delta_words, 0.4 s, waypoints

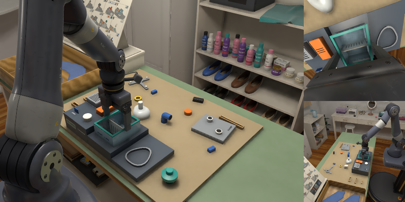R -126 608 799, 0 100 0, 71 0 -71, 99. Base. Camera 716, -1 56 83, 100 2 0

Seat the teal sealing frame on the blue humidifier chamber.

R down 1 tipaway 0 close 5 B500500500
